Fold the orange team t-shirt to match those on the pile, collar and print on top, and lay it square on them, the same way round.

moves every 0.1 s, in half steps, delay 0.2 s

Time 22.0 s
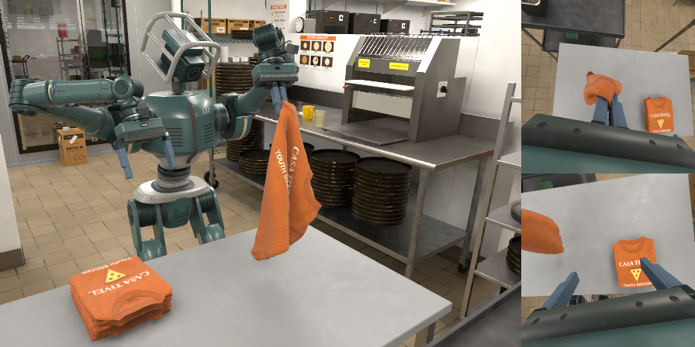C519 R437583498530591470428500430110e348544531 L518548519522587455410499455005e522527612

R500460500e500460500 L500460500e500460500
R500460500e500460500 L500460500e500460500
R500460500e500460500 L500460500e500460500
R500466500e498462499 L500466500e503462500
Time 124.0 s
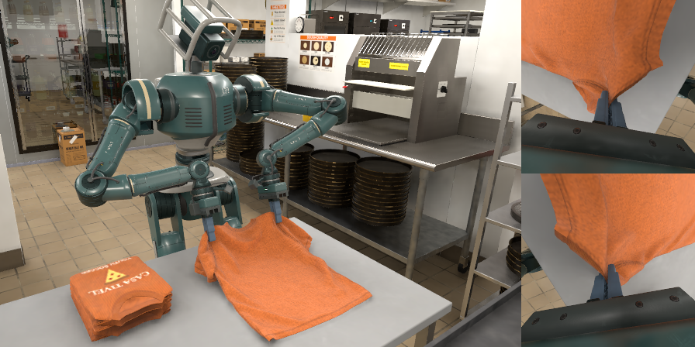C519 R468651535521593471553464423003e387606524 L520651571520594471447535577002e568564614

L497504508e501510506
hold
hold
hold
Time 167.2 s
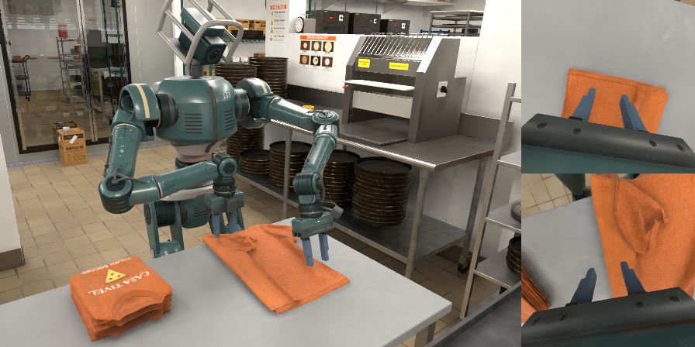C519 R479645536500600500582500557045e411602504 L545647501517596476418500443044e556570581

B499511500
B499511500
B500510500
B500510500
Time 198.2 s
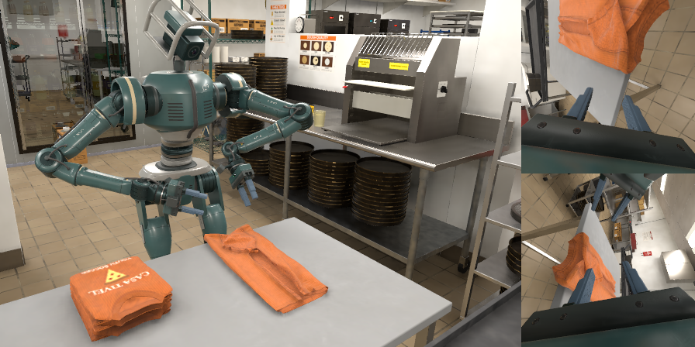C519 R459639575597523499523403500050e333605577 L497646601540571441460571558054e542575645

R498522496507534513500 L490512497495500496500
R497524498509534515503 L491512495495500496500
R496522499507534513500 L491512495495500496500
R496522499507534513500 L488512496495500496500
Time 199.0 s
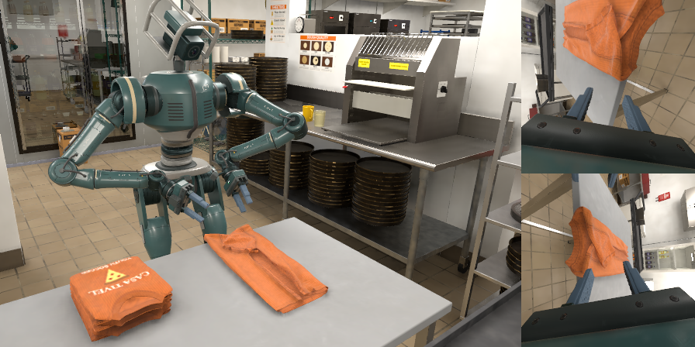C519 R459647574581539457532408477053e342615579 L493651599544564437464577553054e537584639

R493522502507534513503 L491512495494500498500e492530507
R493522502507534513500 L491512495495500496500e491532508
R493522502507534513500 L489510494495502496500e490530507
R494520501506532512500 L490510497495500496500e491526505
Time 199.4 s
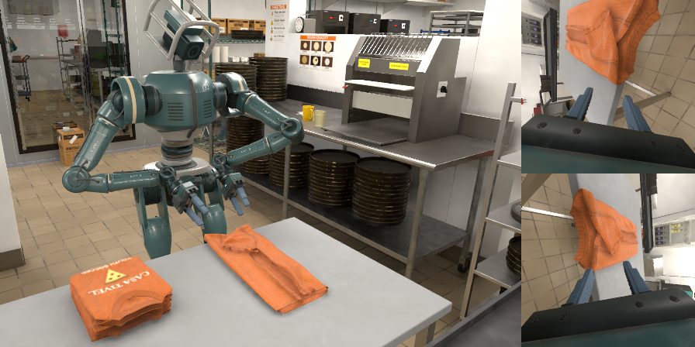C519 R457652575564549441534413464056e350623585 L491653599545561434465580550054e534589639

R496514502504520508500 L494508498497500498500
hold
R498500499
hold
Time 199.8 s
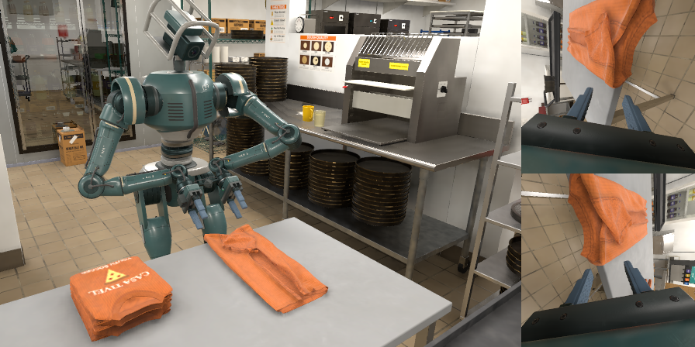C519 R456656575547557432532418453056e358630592 L489655598546557432468582547054e532594640

hold
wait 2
R501500498 L503500500
hold
hold
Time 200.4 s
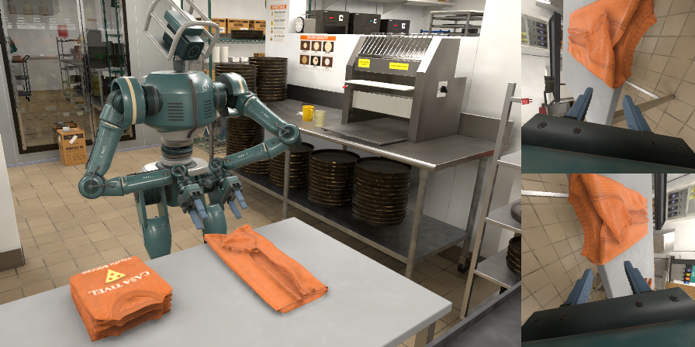C519 R456656575546557432532418453056e358630592 L489655598546557432468582547054e532594640

hold
R500514500492500494509 L497516500492500494511e490528510
R499526502484500488500 L497528500484500488500e481550518
R498522503487500490500e496496495 L498524503486500492500e483538515
Re507492475 Le495514506
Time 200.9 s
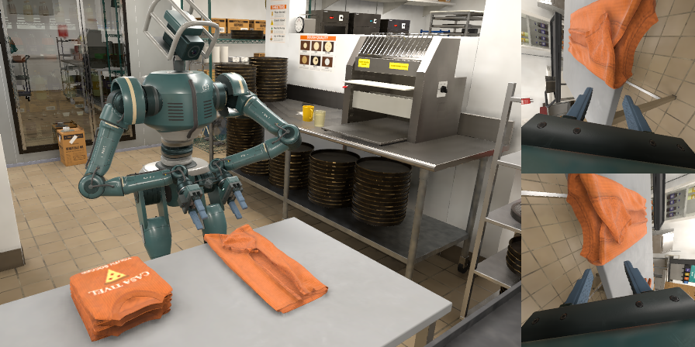C519 R456657575547555431531416455057e358630592 L489656597547555431469584546059e531596641

R501500498500500500510e513490467 L500500500498500499510
R500510500495500496500e505498491 L500512500494500495500e492518507
R499524502485500491500e496504512 L497526500486500489500e483540519
R499524504485500491500e500504507 L498524503487500490500e483538519
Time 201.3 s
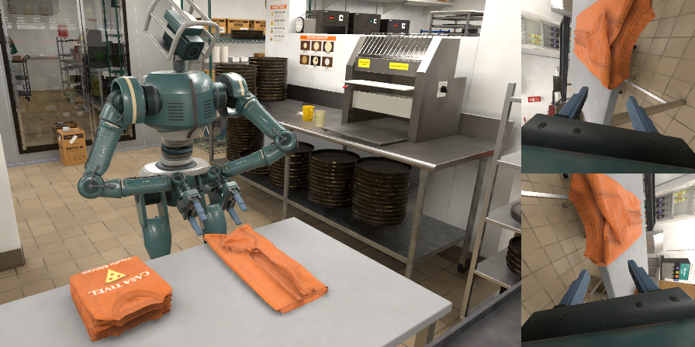C519 R456660575549549428527413460074e358629589 L489659598549549428473587540074e529601643

Re509496485 L499510502
R501500498e513492470
R498508499497500498509e511494479 L500508500496500499509
R497520500489500491500e507502498 L499522502486500492500e483532519
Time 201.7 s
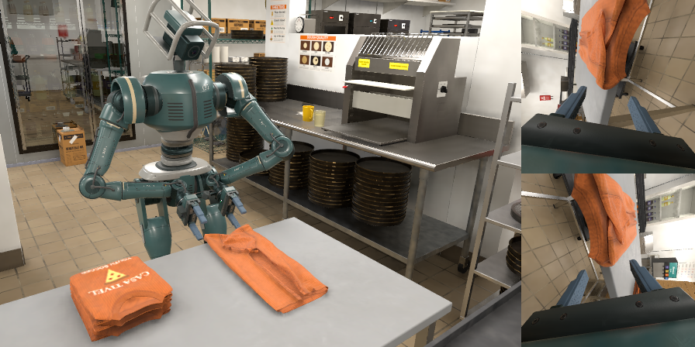C519 R456664576552540424522408467075e359629589 L489663598552540425478592533075e526607646

R499524502485500491500 L496526502484500488500e478540526
R500516503 L498516503
hold
hold
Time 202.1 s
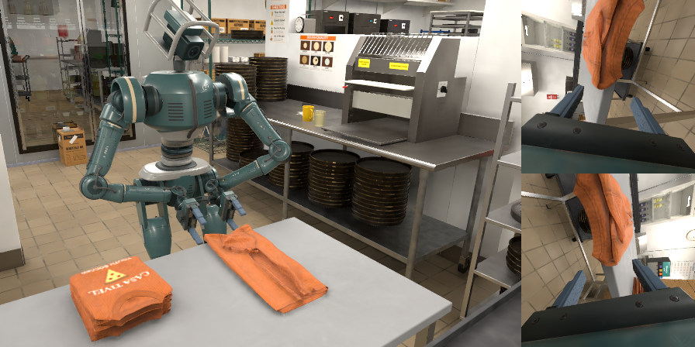C519 R456667576553532422518405474084e361629587 L489667598554532422482595527084e523613649

hold
hold
hold
R507498490 L507500488e505502509
R516498479 L513500477e508504519
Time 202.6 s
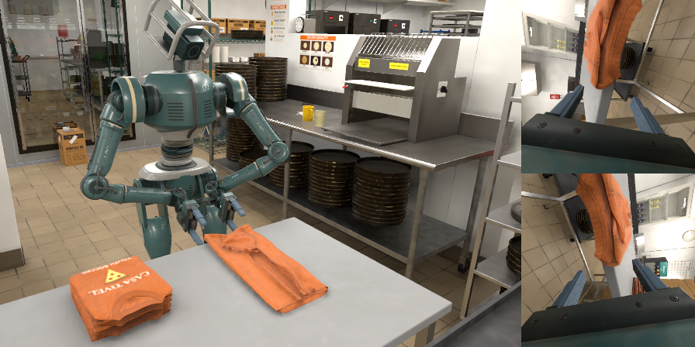C519 R456667576553531421518405474084e361629588 L488667598554531422483595526084e523613649

R521498473 L514500473e509506522
R518500473 L512500474e507506520
R518498473 L514502475e506508522
R518498476 L515502474e505506519
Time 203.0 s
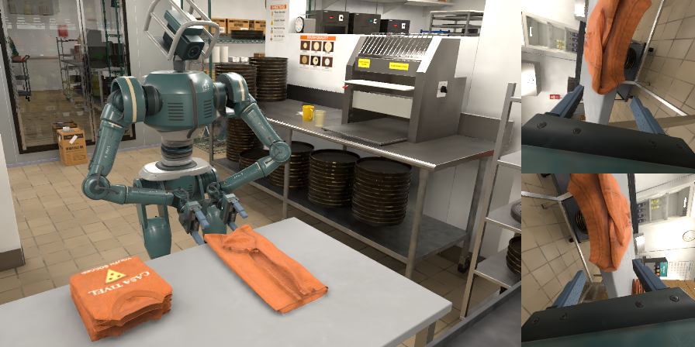C519 R459667571553531421518405474084e363629586 L491667593554531422483595526084e524614652

R520500475 L515500474e504500508
R518498476498498499492 L511498476500500500492
R511494486 L507494485
R502490497500500500485 L501490496500502500488
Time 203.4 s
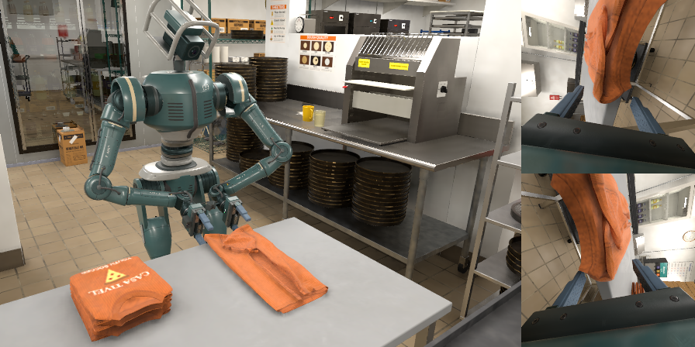C519 R463667566553531421518405475084e366629584 L494667588554531422483595526084e525615655

R499488502 L499486502
R499488502500500500492 L499486502500500500492
R499486502 L499486502
R499486502500500500493 L499484502500500500492
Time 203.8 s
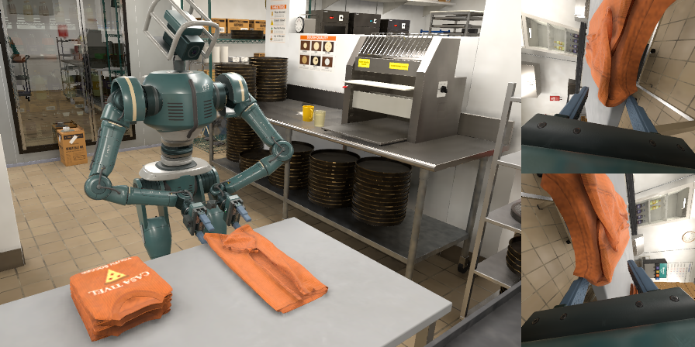C519 R464665565554531422518405475063e366628583 L494665587553531421483595526063e526614655

R499486502 L500484503
R499488502500500500492 L500486503500500500492
R499488502 L499486502
R499488502 L500488500
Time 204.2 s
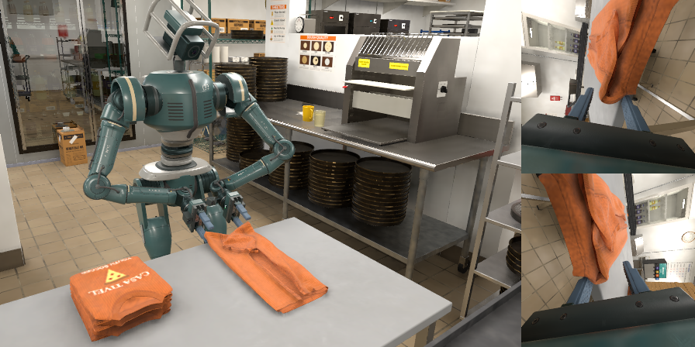C519 R463662565554531422518405475048e365628583 L494662587553531421483595526047e527613655

R500494500 L502494497
R501500498500500500496 L505498491500500500497
L507502488
R501500498 L509502489
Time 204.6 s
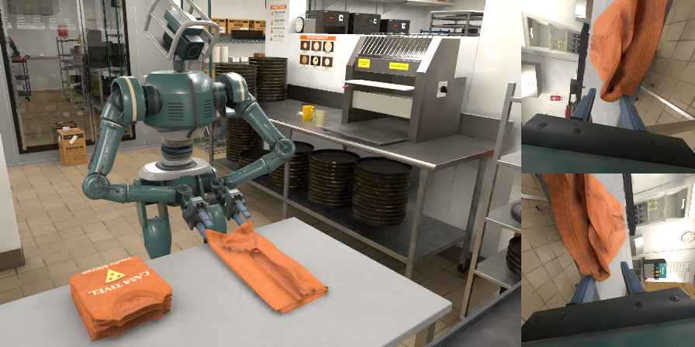C519 R463660566554531422518405475041e365627582 L494660587553531421483595526040e528612655

R501500498 L505500494
hold
hold
hold
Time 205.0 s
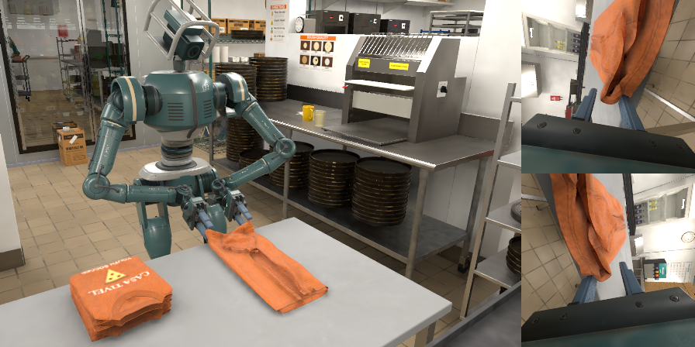C519 R464660565554531422518405475041e365627582 L495660585554531421483595526040e528611655

hold
L501500496
L500500490
L501500486
L501500488
L502500494
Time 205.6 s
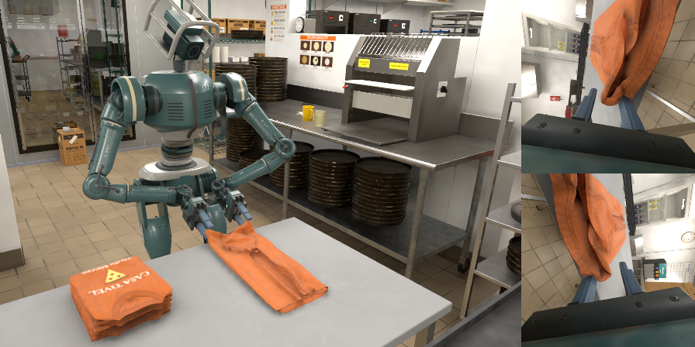C519 R464660565554531422518405475041e365627582 L495660584553531421483595526040e528611655

hold
hold
hold
R500504500500500500493 L499502502500500500492
R499506502500500500486 L499506502500500500485
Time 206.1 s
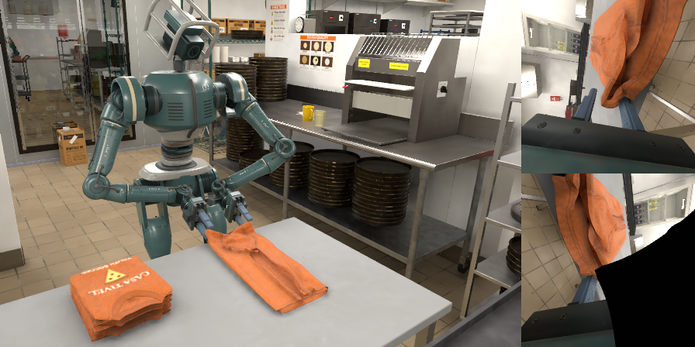C519 R464660565554531422518405475041e365627582 L496660583553531421483595526040e528611654

R498506503 L498508503
R498506503500500500488 L498508503500500500487
R499508502 L499506502
R499508502500500500493 L499506502500500500493
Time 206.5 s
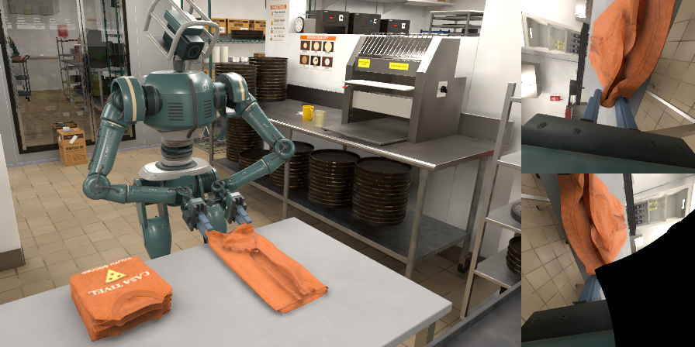C519 R463661566554531422518405475022e365628583 L495661583553531421483595526021e528612654

R499506502 L499506502e496500495
R499506502500500500496 L498508503500500500496
R499504502
R499504502500500500495 L499504502500500500495
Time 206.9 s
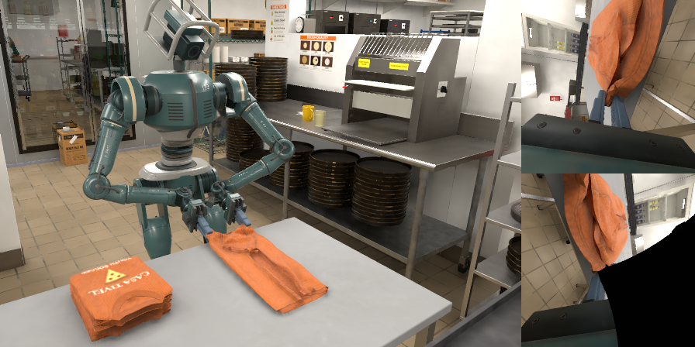C519 R463663566554531422518405475008e365628583 L495663583554531421483595526008e527612654

hold
R499504502 L499504502
hold
hold
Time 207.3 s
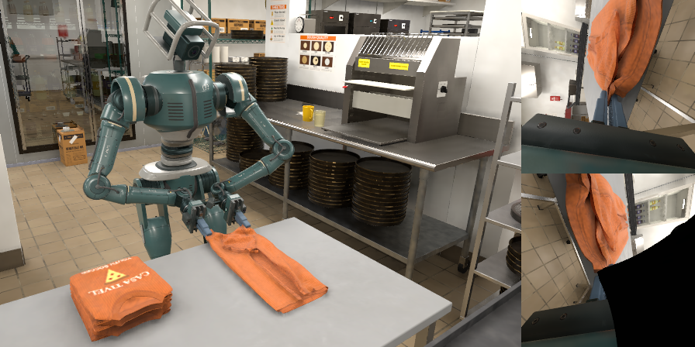C519 R463664566554531422518405475004e365628583 L495663584554531421483595526005e527612654

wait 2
R496492505502500501500 L497492508502500501500
R491484508505500504500 L492484514505500504500
R489480511506500505500 L489480517505500504500
R489480511506500502500 L489480517505500504500
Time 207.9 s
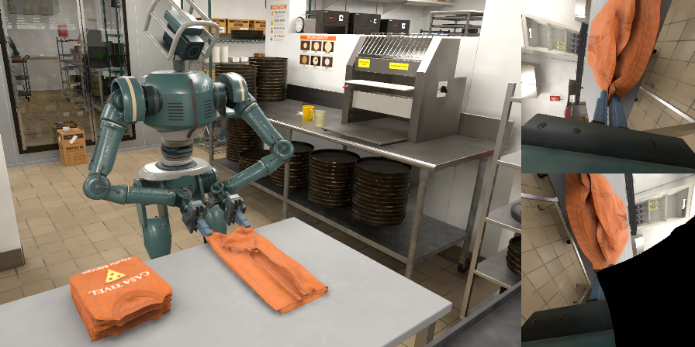C519 R463663567554531422518405474004e365628584 L495663584553532422483595526005e527613654

R489480511505500504500 L489482517505500504500
R489480511505502504500e495496494 L491480518505498504500
R489480514506502505500 L489480521506498505500
R488482519508500506500 L486482522508500506500
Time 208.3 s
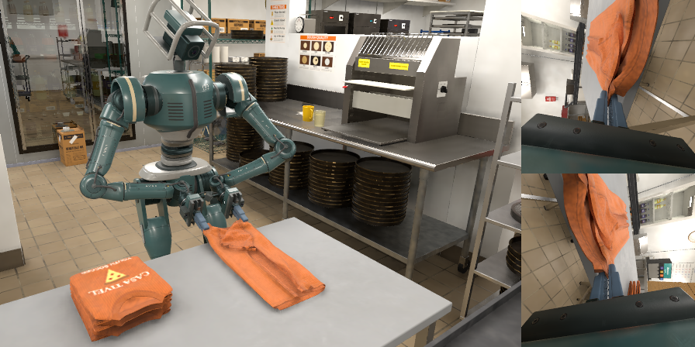C519 R460659569553536423521407470004e362627583 L492659588552536423480593530005e528612655

R486482522510500507500 L484482523510500507500e506494499
R486482522511500506500 L484482523511500506500
R484482521511500506500 L484482521509500505500
R486482522508500506500 L484482521508500506500
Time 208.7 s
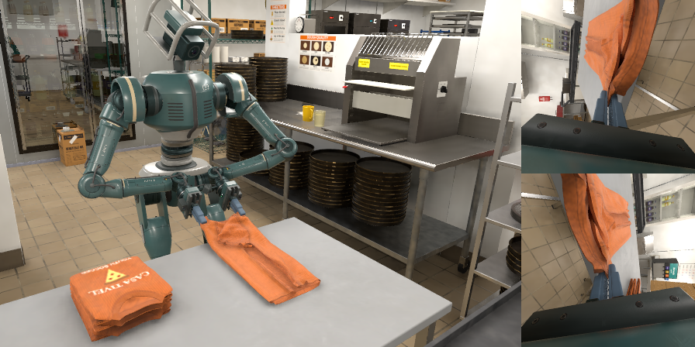C519 R457655573551542425524409465004e361627583 L489655593551543425476590535005e530611656

R486480522508500506500 L484482523510500507500
R486482522510500507500 L484482523510500507500
R484482521510500507500 L484482523510500507500
R487482520508502506500 L486482522509498505500
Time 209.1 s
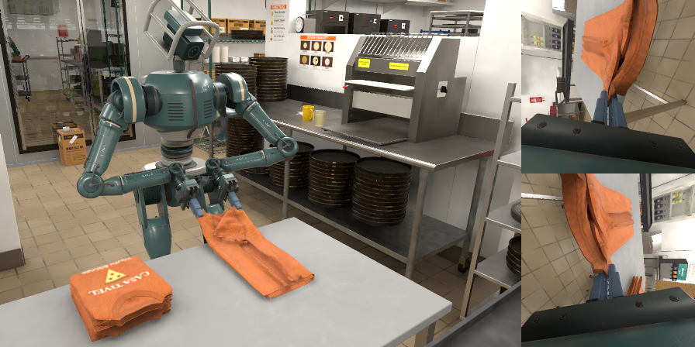C519 R454651578549550429528413459004e360627584 L486651598549550428472587541005e530610657

R493488512505502504500 L492488514506498502500
L496496505502500501500
hold
hold
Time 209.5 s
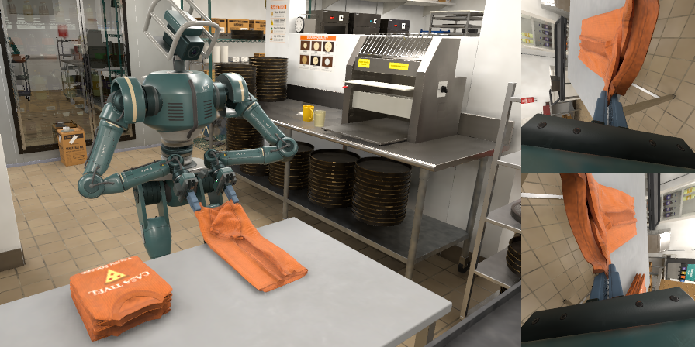C519 R451648582547556431532417454004e360627585 L483648602547556432469583546005e530611657

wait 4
Re507490480
Re514484465
R498500499502500501500e515484464
Re510492477
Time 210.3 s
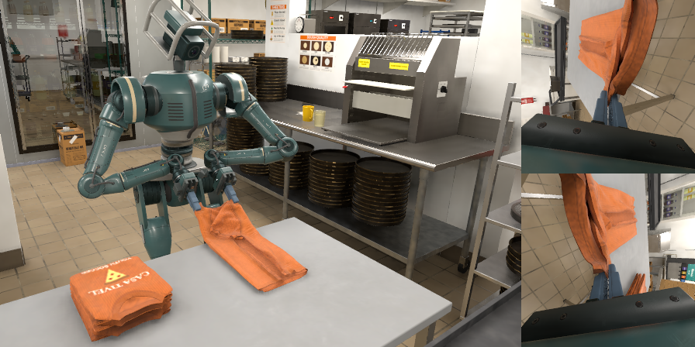C519 R452647582547555431531417454004e360627584 L483648602547556431469583546005e530611657

hold
hold
hold
B496500500
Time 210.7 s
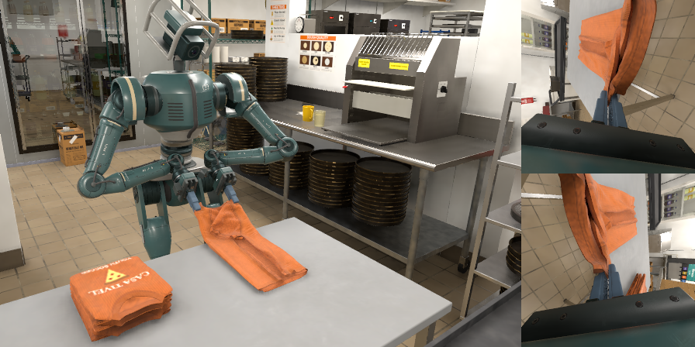C519 R451647581547556431532417454004e363625579 L483648602547556431469583546005e530611657

B484500500
B469500500
B461500500
B464500500
B478500500
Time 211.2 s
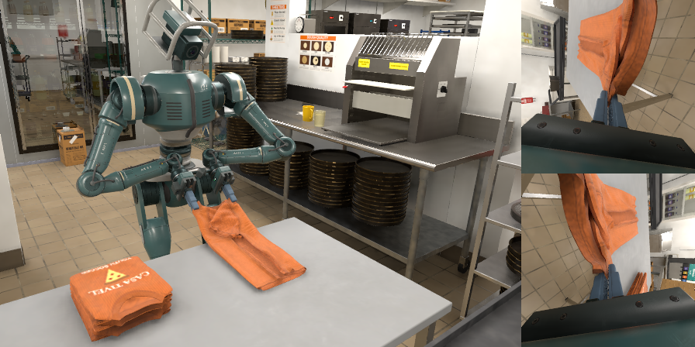C519 R448648586547556432532417454004e359625584 L480648607547556431469583546005e527611662

L502502497502500501500
hold
hold
L500500500
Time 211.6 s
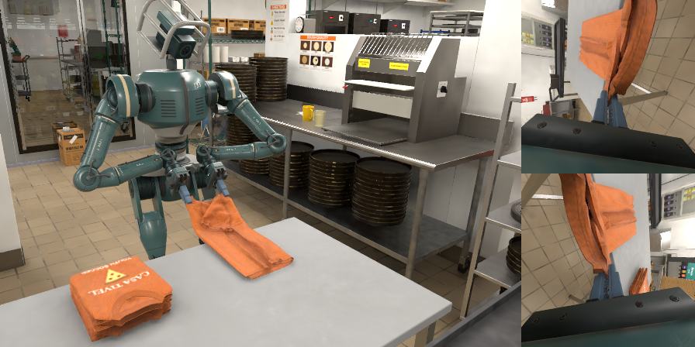C519 R442647596547556431532417454004e353625593 L473648616547556431469583546005e521611671

hold
hold
R502484497506500505500 L502484497506500505500
R505470494511500509500 L504468495511500509500
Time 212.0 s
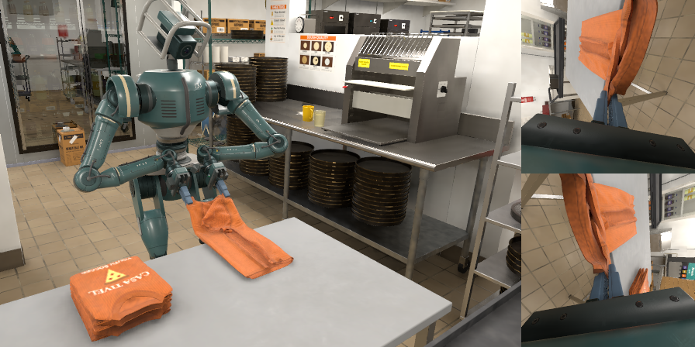C519 R442647595547556431532417454004e354625592 L474648615547556431469583546005e521611670

R506462492514500508500 L505462494513500510500
R506462492514500508500 L506462492514500508500
R506462492514500508500 L506460492514500508500
R506462492513502510500 L505462494514498508500
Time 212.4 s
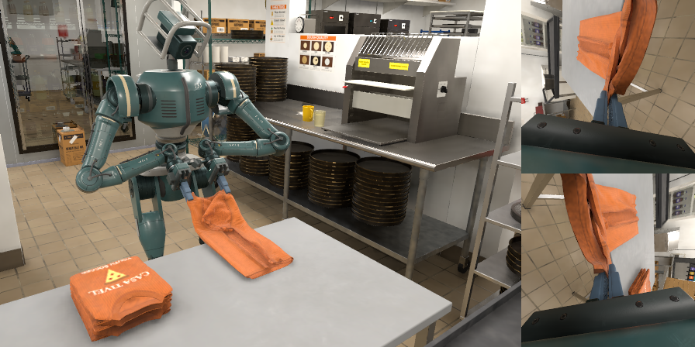C519 R443642594544562435535422449004e356624591 L475642615544562435465578551005e523608670

R506462495514502511500 L505462494514498511500
R505464494514500511500 L503462492514500511500
R507466490514500508500 L507464490514500508500
R510466490512500507500e538484477 L507468490514500508500
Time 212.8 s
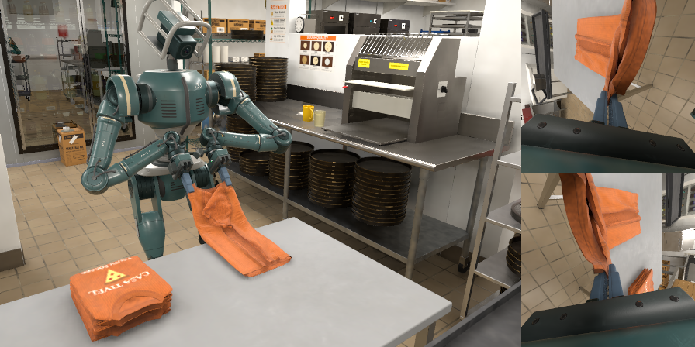C519 R444634593539571442540430441004e364624589 L476634613539571442460570559005e525605668

R515472494511498506500e542440426 L507476490510500507500
R509482492509500505500e533396392 L506482492508500506500e507484490
R499488489508502506500e518414421 L503486492506500505500e507482488
R497486490510502507500e511456466 L503482492506500505500e508476486
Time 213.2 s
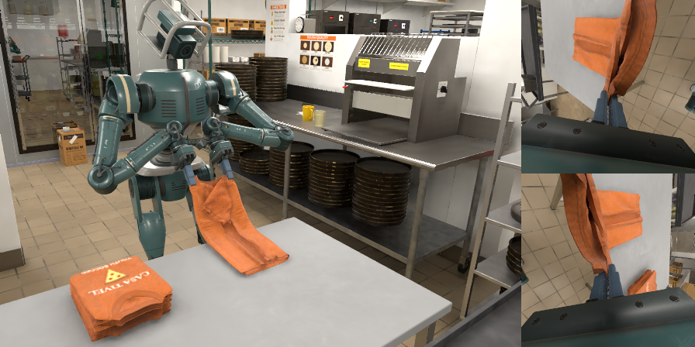C519 R447627591536578449544438436004e372619581 L477627611535579449456562565005e526602666

R503480492511500509500e515474481 L505478494510500507500e512466484
R507472488511500509500e518464476 L507472490513500510500e516456482
R508468486513500510500e518456473 L510468487514500511500e516450482
R507470488514500508500e517456475 L507468488513500510500e513448487
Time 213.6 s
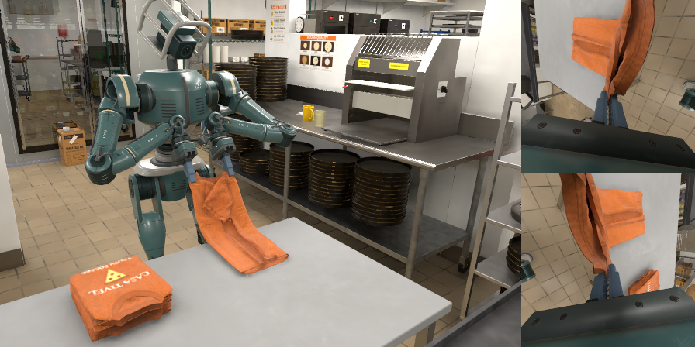C519 R447624589532583454547444431004e376606570 L478624610532583453454556569004e528596663

R505480494509500505500e509470485 L505480494508500506500e507464490
R502492497503500502500
L500500500
hold
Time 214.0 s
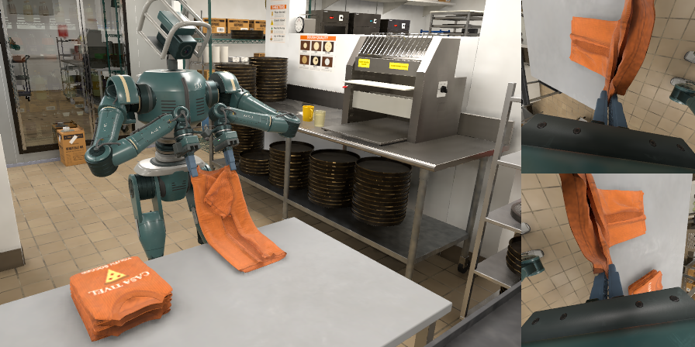C519 R448618587527588461550453427004e379598565 L479618608526588461450547573004e531587660

hold
hold
R500502500
L498500499
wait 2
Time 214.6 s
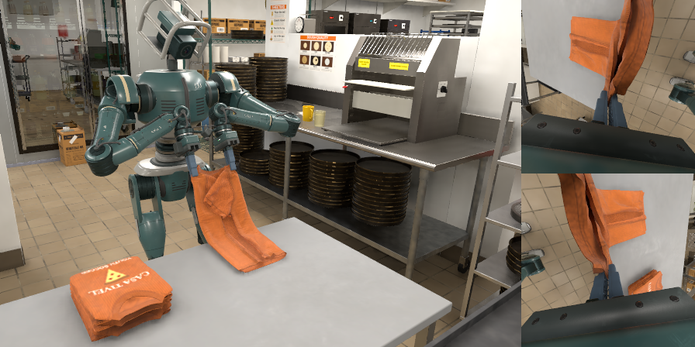C519 R449618587527588461550453427004e379597565 L480618608526588461450547573004e531587661

R499502502
hold
hold
hold
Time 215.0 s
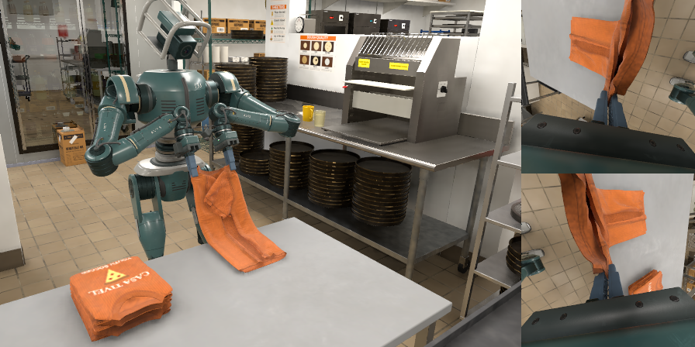C519 R449618587527588461550453427004e379598565 L479618608526588461450547573004e531587660

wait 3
R498488503503502502500e506488495 L496490505504500501500
R494478508506502505500e510476490 L493480512508500503500e503478487
R493476510508500506500e511468486 L492476514508500506500e504470488
R494480511508500506500e507466485 L493480512510500507500e507472490
R499496502509500505500e498468486 L499496502510500507500e506474499
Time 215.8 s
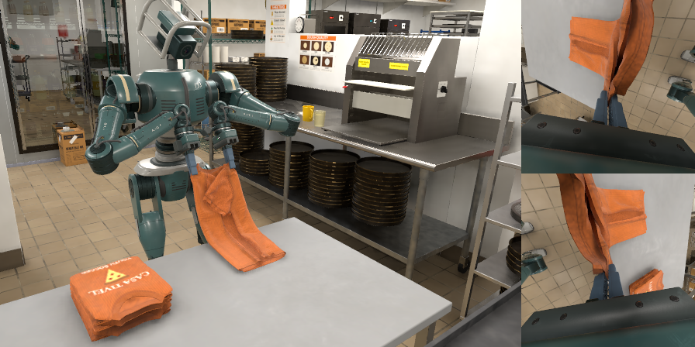C519 R448616588525589463550455426004e380595564 L479615609525589463450545574004e531585659

R506514492509500505500e489472489 L505514491508498506500e510474503
R508524486508500506500e486474489 L507524488508500506500e511474506
R510524487508500506500e490474490 L509524489508500506500e508478506
R507528490511500506500e489478491 L509528489510500507500e505492506
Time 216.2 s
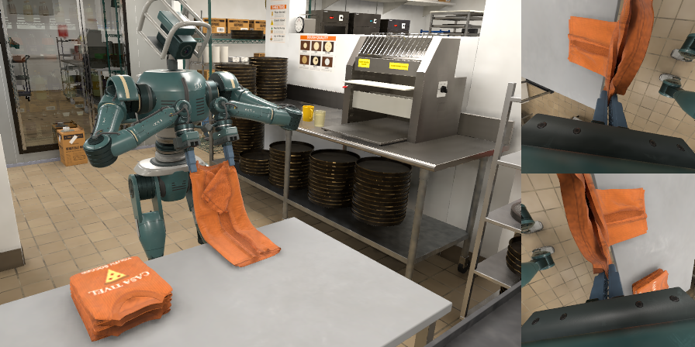C519 R448615588522592468552462424004e380589561 L478615609522593469448538576004e533579659

R506532489512500507500e492480494 L507534490512500507500
R505536491512500507500e494492498 L506536492512500507500
R505532491511500509500e494508501 L505532494510500507500
R502520497e499508502 L504520495506500505500
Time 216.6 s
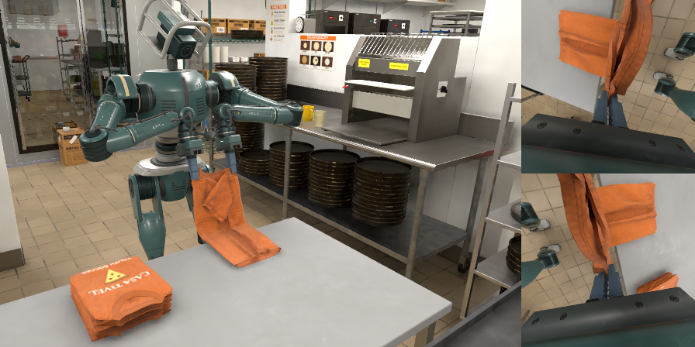C519 R449621586517595475554470421004e378584559 L480621607517595476446530579004e534577660

hold
R500500500
hold
hold
